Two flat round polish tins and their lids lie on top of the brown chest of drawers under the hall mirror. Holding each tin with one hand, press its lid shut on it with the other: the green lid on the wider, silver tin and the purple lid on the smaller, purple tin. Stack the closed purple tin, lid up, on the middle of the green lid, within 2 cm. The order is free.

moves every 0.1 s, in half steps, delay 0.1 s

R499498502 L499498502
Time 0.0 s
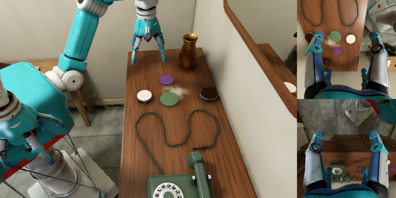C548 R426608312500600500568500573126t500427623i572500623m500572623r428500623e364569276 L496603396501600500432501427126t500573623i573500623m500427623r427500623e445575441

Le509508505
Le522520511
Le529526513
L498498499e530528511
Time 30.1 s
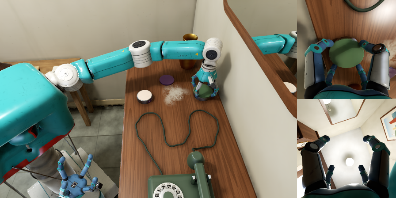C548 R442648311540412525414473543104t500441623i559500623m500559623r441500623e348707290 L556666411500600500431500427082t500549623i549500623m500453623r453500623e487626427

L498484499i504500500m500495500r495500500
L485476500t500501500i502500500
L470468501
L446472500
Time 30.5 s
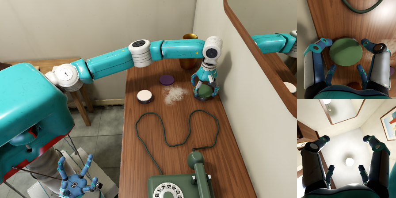C548 R442648311540412525414473543104t500441623i559500623m500559623r441500623e348707290 L555663410500600500431500427090t500553623i552500623m500449623r449500623e486625428

L421484497
L405494496500498500500
L397496495
L394496492
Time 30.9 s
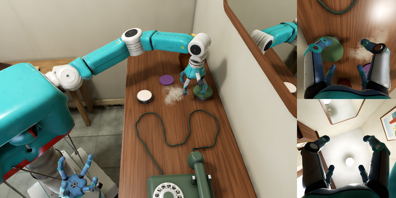C548 R442648311540412525414473543104t500441623i559500623m500559623r441500623e349707290 L540659409501600500432501427091t500552623i552500623m500448623r448500623e477619443

L394496492
L394498492
L395498495
L395498493
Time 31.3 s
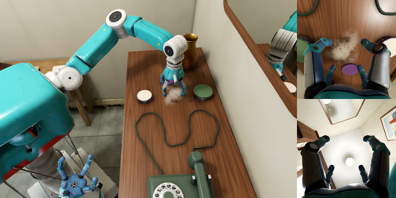C548 R441648311540412525414473543104t500441623i559500623m500559623r441500623e349707290 L517659407501600501432501427091t500552623i552500623m500448623r448500623e462603454

L397498493e435450520
L410500493
L428504495
L451508497
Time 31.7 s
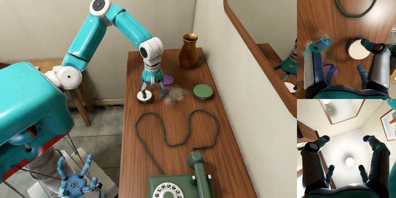C548 R441648311540412525414473543104t500441623i559500623m500559623r441500623e348706290 L496659406501600500432500427091t500552623i552500623m500448623r448500623e448592458

L471504499
L485502500
hold
hold
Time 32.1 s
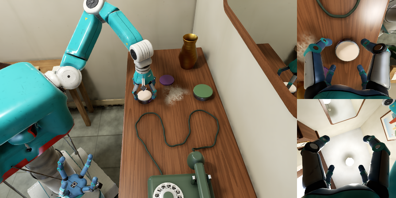C548 R441648311540412525414473543104t500441623i559500623m500559623r441500623e348706290 L488661405500600500432500427091t500552623i552500623m500448623r448500623e443589458

hold
L497500501t500498500i499500500m500501500r501500500
L496516505t500493500i494500500m500506500r505500500
L495532509t500494500
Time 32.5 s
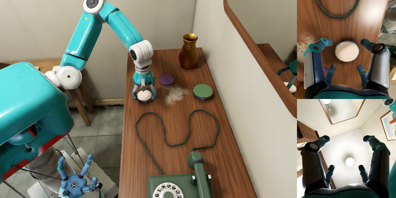C548 R441648311540412525414473543104t500441623i559500623m500559623r441500623e348706290 L488662405500600500432500427089t500551623i552500623m500448623r448500623e443589458

L498532508t500497500i495500500m500506500r505500500
L499524504t500499500i495500500m500505500r505500500
L498512499t500499500i495500500m500505500r505500500
Lt500496500i495500500m500505500r505500500
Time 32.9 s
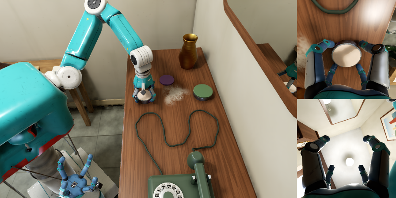C548 R441648311540412525414473543104t500441623i559500623m500559623r441500623e348706290 L488668406500600500432500427077t500546623i545500623m500455623r454500623e444590458

L500498500t500495500i495500500m500505500r505500500
Lt500495500i495500500m500505500r505500500
Lt500495500i501500500m500505500r505500500
Lt500499500i498500500m500501500r502500500
Lt500494499i490500499m500509499r509500499
Lt500488497i481500496m500517496r517500496
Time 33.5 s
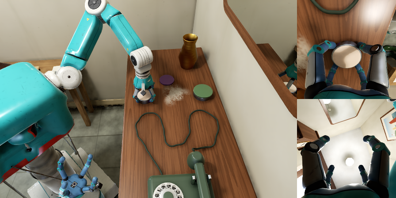C548 R441648311540412525414473543104t500441623i559500623m500559623r441500623e348706290 L488669406500600500432500427068t500542623i542500623m500460623r459500623e445590458

Lt500485497i478500495m500522495r522500495
hold
hold
Rt500505500i495500500m500494500r506500500 L499484502497504501500r520500495
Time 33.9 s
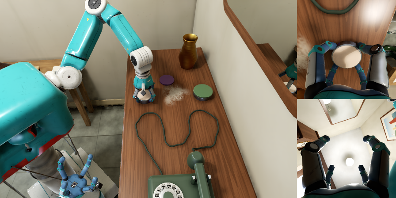C548 R441648311540412525414473543104t500441623i559500623m500559623r441500623e348706290 L488669406500600500432500427065t500540623i540500623m500461623r461500623e445590458

L498468499494506505500
Rm500494500r506500500 L497446495492508506500
Rt500502500i495500500m500496500r504500500 L494430486491510508500
Rt500502500 L481428461493510508500
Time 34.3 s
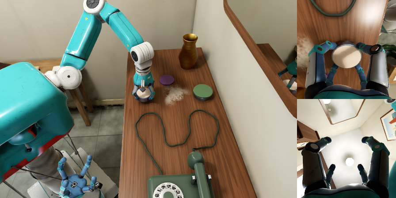C548 R442648311540412525414473543094t500446623i554500623m500553623r447500623e348706290 L488663406497600497429496430065t500540623i540500623m500461623r461500623e443589459

Rt500502500 L471436432493510508500
Rt500500501i498500500m500497500r503500500 L462456413493510508500
Rt500505500i490500500m500490500r510500500 L459472403491510508500
Rt500502500i497500500m500496500r504500500 L457482401491510508500
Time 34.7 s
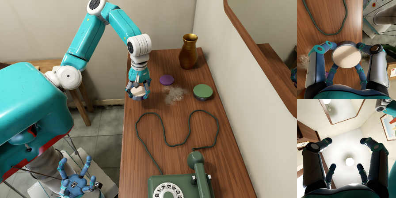C548 R441648311540412525414473543090t500447623i551500623m500551623r449500623e348706290 L482650392491599492424488436065t500540623i540500623m500462623r461500623e449593458

Ri502500500m500502500r498500500 L458482399491510508500
L456482398491510510500e626612426
Rm500504500r496500500 L456482398491510508500e612600401
L456482398491510508500e588572385
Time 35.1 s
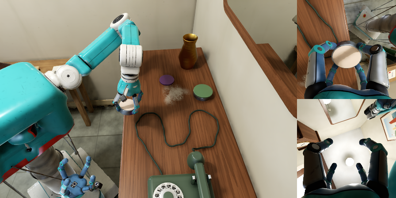C548 R442648311540412525414473543086t500450623i549500623m500549623r451500623e348706290 L473647371484598486421479443065t500540623i540500623m500462623r461500623e472611448

L456480398491510508500
L455480400491510508500
L454480400491510508500
L453478402491510508500
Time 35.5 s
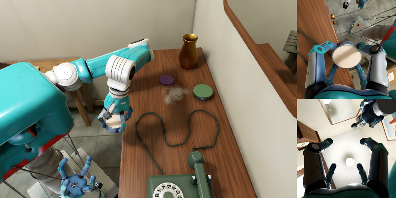C548 R442648311540412525414473543087t500449623i550500623m500550623r450500623e348706290 L464643349477596482418471450065t500540623i540500623m500462623r461500623e488623422

L453476402491510508500
L454474404491510508500
L455476409491510508500
L459484424491510508500
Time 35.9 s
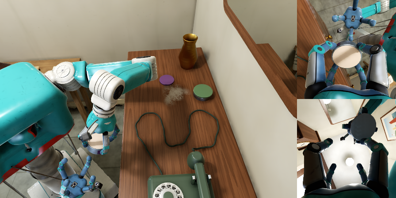C548 R442648311540412525414473543087t500449623i550500623m500550623r450500623e348706290 L454639327469593479417463458065t500540623i540500623m500462623r461500623e491624397

L465496443491510508500
L478504468491508508500
L488508486492506506500
L495504496494504505500
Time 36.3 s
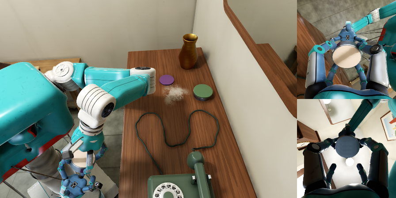C548 R442648311540412525414473543087t500449623i550500623m500550623r450500623e348706290 L447638314462590476417456466065t500540623i540500623m500461623r461500623e489626385

hold
hold
hold
Rt500506500i495500500m500495500r505500500 L490504497
L481512492
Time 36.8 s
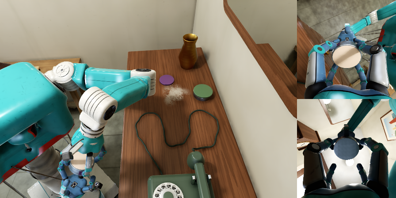C548 R442648311540412525414473543087t500449623i550500623m500550623r450500623e348706290 L446638314460588475417454469065t500540623i540500623m500461623r461500623e489628385

Ri495500500m500495500r505500500 L480516492
Rt500504500i495500500m500495500r505500500 L485518495
Rt500504500i495500500m500495500r505500500 L490514497
Rt500504500i495500500m500495500r505500500 L494510498
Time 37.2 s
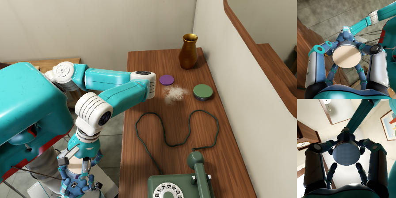C548 R442648311540412525414473543076t500456623i545500623m500545623r455500623e348706290 L443642312460588475417454469065t500540623i540500623m500461623r461500623e489629383

Rt500505500i495500500m500495500r505500500 L496504499
Rt500505500i495500500m500500501r505500500
Rt500505500i495500500m500501500r499500500
Rt500502500i497500500m500496500r503500500
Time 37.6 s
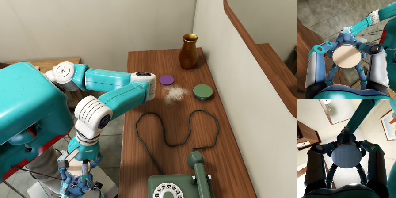C548 R442648311540412525414473543068t500462624i539500623m500543623r458500623e348706290 L442644311460588475417454469065t500540623i540500623m500461623r461500623e489630383

Rt500507498i489500498m500486497r512500498 Lm501521494
Rt500513496i481500495m500478495r521500495
Rt500515496i479500494m500477494r523500494
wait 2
L497498501t500493499i489500498m501511498r511500498
L496500501t500501500i499500500m500501500r501500500
L497498501t500502500i501500500m500499500r499500500
L499494502t500503500i502500500m500498500r497500500
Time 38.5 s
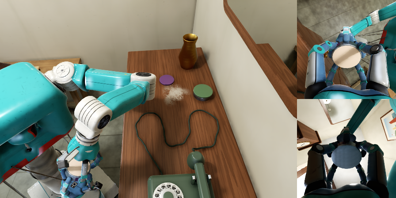C548 R441648311540412525414473543064t500463623i538500623m500540623r460500623e348706290 L442644311460588474417454469068t500542623i541500623m500460623r460500623e489631383

L503488503t500503500i503500500m500497500r497500500
L506482506t500507500i508500500m500491500r491500500
L516470517t500510500i512500500m500486500r488500500
L527464534m500489500
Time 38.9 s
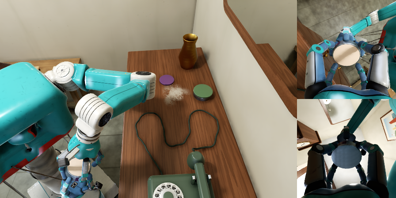C548 R442648311540412525414473543064t500463623i538500623m500540623r460500623e348706290 L443642312460588475417454469079t500547623i546500623m500454623r454500623e489630383

L540478559503498497500t500505500
L550500581506496495500
L553514592506494495500
L553518594506492494500
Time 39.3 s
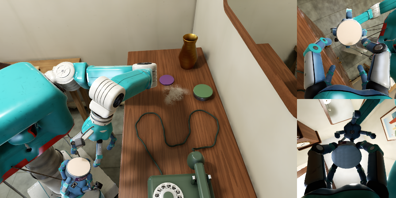C548 R442648311540412525414473543064t500463623i538500623m500540623r460500623e348706290 L453639326463590476417456466094t500554623i554500623m500446623r446500623e491628395

L552516596507492492500e490490612
L552512596508492494500
L554506596508490494500
L554504596508492494500
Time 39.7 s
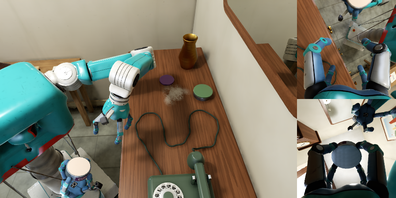C548 R441648311540412525414473543064t500463623i538500623m500540623r460500623e348706290 L464643346469592478417462459095t500554623i554500623m500446623r446500623e489627419

L554502596506492494500
L554500596507492492500
Ri480501495m499478495r521501495 L556502597509492492500
Ri480501495m499478495r521501495 L554502596508492494500
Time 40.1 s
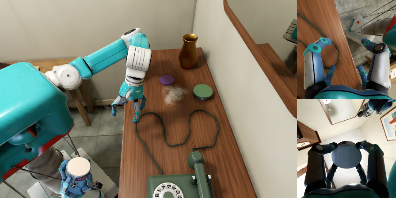C548 R442648311540412525414473543064t500463623i538500623m500540623r460500623e348706290 L476644367475595481418469452095t500554623i554500623m500446623r446500623e479620441

Ri480501495m499478495r522501495 L554502596506490494500e389370556
Ri480501495m499478495r522501495 L552500596507490492500e396386531
Ri480501495m499478495r521501495 L554500596507492492500e424428516
Ri480501495m499478495r521501495 L556502597506492494500
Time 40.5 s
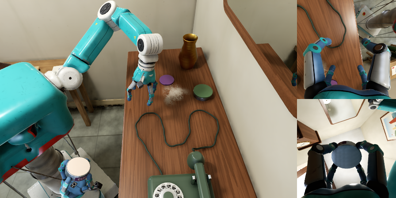C548 R441648311540412525414473543064t500463623i538500623m500540623r460500623e348706290 L488645387481597484420476445095t500554623i554500623m500446623r446500623e458596454

Ri480501495m498478495r521501495 L556502597506492494500
Ri480501495m498478495r521501495 L552502596509492492500
Ri480502495m498478495r521502495 L554502596509492492500
Ri480502495m498478495r521502495 L554502596509490492500
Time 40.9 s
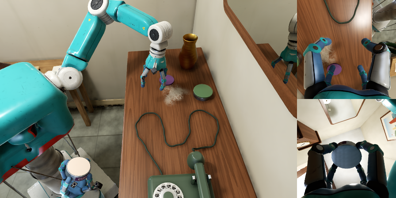C548 R441648311540412525414473543064t500463623i538500623m500540623r460500623e348706290 L500646408487598488423483439095t500554623i554500623m500446623r446500623e449590456

Ri480502495m498478495r521502495 L555504594509490492500
Ri480502495m498478495r521502495 L553508592509492492500
Ri480502495m498478495r521502495 L546532581506492494500
Ri480502495m498478495r521502495 L535556563506492494500
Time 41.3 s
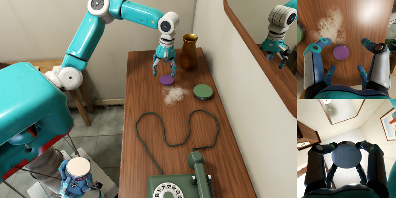C548 R441648311540412525414473543064t500463623i538500623m500540623r460500623e348706290 L512648428493600493426490433095t500554623i554500623m500446623r446500623e448590456

Ri480502495m498478495r521502495 L518564535509492492500
Ri480502495m498478495r521502495 L507560513509492492500
Ri480502495m498478495r521502495 L499542502506492494500
Ri480502495m498478495r521502495 L498524499504494493500
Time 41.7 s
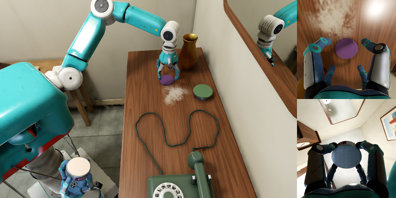C548 R441648311540412525414473543064t500463623i538500623m500540623r460500623e348706290 L516661435498600498430497429095t500554623i554500623m500446623r446500623e450591456

Ri480502495m498478495r521502495
Ri480502495m498478495r521502495
Ri480502495m498478495r521502495 L499498502
Ri480502495m498478495r521502495
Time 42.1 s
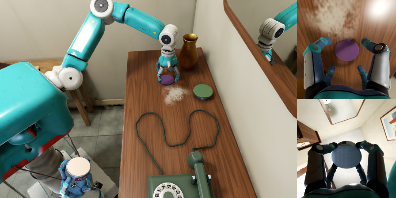C548 R441648311540412525414473543064t500463623i538500623m500540623r460500623e348706290 L516663435500600499431500427095t500554623i554500623m500446623r446500623e449591456

Ri480502495m498478495r521502495
Ri480502495m498478495r521502495
Ri480502495m498478495r521502495 L500500500t500493500i496500500m500504500r504500500
Ri480502495m498478495r521502495 L499514504t500492500i495500500m500505500r505500500
Ri480502495m498478495r521502495 L497530510t500494500i495500500r505500500
Ri480502495m498478495r521502495 L496532507502500501500t500499500i495500500m500505500r505500500
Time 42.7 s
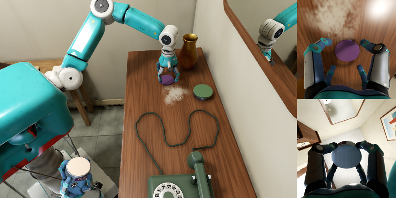C548 R441648311540412525414473543064t500463623i538500623m500540623r460500623e348706290 L516665435500600499431500427087t500549623i551500623m500448623r449500623e450591456

Ri480502495m498478495r521502495 L497524503i495500500m500505500r505500500
Ri480502495m497478495r522502495 L499514502i495500500m500505500r505500500
Ri480502495m497478495r522502495 L499506502t500499500i495500500m500505500r505500500
Ri480502495m497478495r522502495 Lt500497500i495500500m500505500r505500500
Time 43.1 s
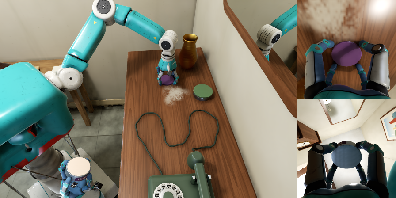C548 R441648311540412525414473543064t500463623i538500623m500540623r460500623e348706290 L516670436500600500431500427080t500548623i546500623m500454623r454500623e451592456

Ri480502495m497478495r522502495 L498502499t500495500i495500500m500505500r505500500
Ri480502495m497478495r522502495 Lt500495500i495500500m500505500r505500500
Ri480502495m497478495r522502495 Lt500495500i495500500m500505500r505500500
Ri480502495m497478495r522502495 Lt500501500i499500500m500505500r501500500
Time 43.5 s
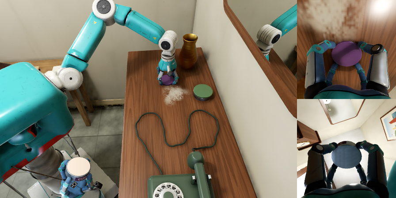C548 R441648311540412525414473543064t500463623i538500623m500540623r460500623e348706290 L516670436501600500431501427073t500544623i543500623m500457623r459500623e451592456

Rt500513497i480502495m497478495r522502495 Lt500501500m500505500r499500500
Ri480502494m497478494r522502494 Lm500505500
Ri480502494m497478494r522502494 Lm500505500
Ri480502495m497478495r522502495 Lt500496500i495500500r505500500
Ri480502495m497478495r522502495 Lt500490499i487500498m500513498r514500498
Ri480502495m497478495r522502495 Lt500485497i479500496m500521495r521500495
Ri480503495m497478495r522502495 Lt500486497i478500495m500522494r522500494
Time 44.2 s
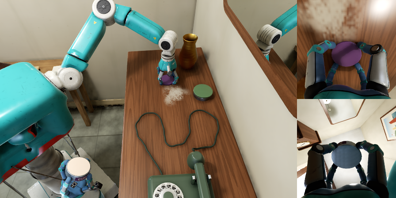C548 R441648311540412525414473543064t500462623i538500623m500540623r460500623e348706290 L516670436501600500431501427068t500542623i542500623m500460623r460500623e451592456

Ri480503495m497478495r522503495
Ri480503495m497478494r522503494 Lm500521495
Ri480503495m497478494r522503494 Lr520500495
Ri481503495m497478494r522503494 L497500501499500502500
Ri481503495m497478494r522503494 L497490501497502503500
Ri481503495m497478494r522503494 L497474501496504505500
Ri481503495m497478494r522503494 L497448497494506505500
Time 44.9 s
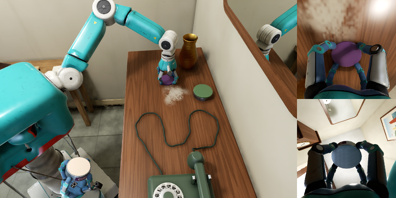C548 R442648311540412525414473543064t500462623i538500623m500540623r460500623e348706290 L516670436500600499431499428067t500541623i541500623m500461623r461500623e451592456

Ri481503495m497478494r522503494 L491430487494508506500
Ri481503495m497478494r522503494 L476428461494508506500
Ri481503495m497478494r522503494 L462438434494508506500
Ri481503495m497478494r522503494 L451456414494508506500
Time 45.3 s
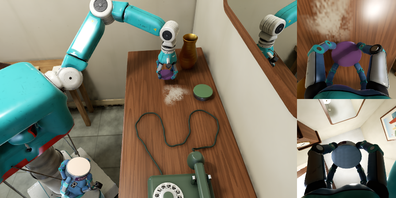C548 R442648311540412525414473543064t500462623i538500623m500540623r460500623e348706290 L513658432495600495428494431067t500541623i541500623m500461623r461500623e448590456

Ri481503495m497478494r522503494 L447474408494508506500
Ri481503495m497478494r522503494 L444482403493508508500
Ri481503495m497478494r522503494 L444484403493508508500
Ri481503495m497478494r522503494 L444484403492508506500
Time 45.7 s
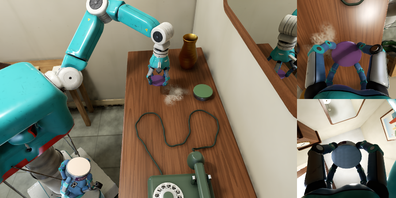C548 R441648311540412525414473543064t500462623i538500623m500540623r460500623e348706290 L502651412490599491424487436067t500541623i541500623m500461623r461500623e447589456

Ri481503495m497478494r522503494 L444484403492508506500
Ri481503495m497478494r522503494 L446484404494506506500
Ri481503495m497478494r522503494 L446486404494508506500
Ri481503495m497478494r522503494 L447486406494508506500
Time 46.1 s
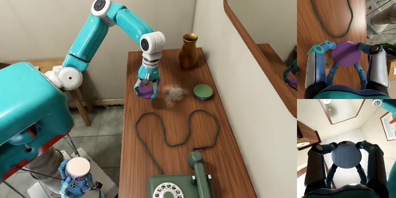C548 R441648311540412525414473543064t500462623i538500623m500540623r460500623e348706290 L490649391485598488421481441067t500541623i541500623m500461623r461500623e453593454

Ri481503495m497478494r522503494 L451484414492506506500
Ri481503495m497478494r522503494 L452484412492506506500e605622447
Ri481503495m497478494r522503494 L448484404494508506500
Ri481503495m497478494r522503494 L443482399494510506500
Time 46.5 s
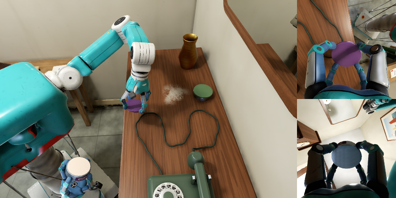C548 R442648311540412525414473543064t500462623i538500623m500540623r460500623e348706290 L479646372480596483420474447067t500541623i541500623m500461623r461500623e473613448

Ri481503495m497478494r522503494 L443484401494508506500
Ri481503495m497478494r522503494 L444484405494508506500
Ri481503495m497478494r522503494 L442484403494508506500
Ri481503495m497478494r522503494 L444480403492508506500
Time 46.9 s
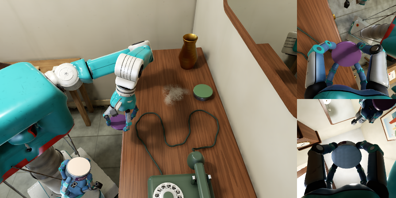C548 R441648311540412525414473543064t500462623i538500623m500540623r460500623e348706290 L468643350474595481418468453067t500541623i541500623m500461623r461500623e488626424

Ri481503495m497478494r522503494 L444476405492508506500
Ri481503495m497478494r522503494 L444474405492508506500
Ri481503495m497478494r522503494 L445472406492506506500i479499495m501521495r520499495
Ri481503495m497478494r522503494 L450478418491506508500i479499495m501521495r520499495
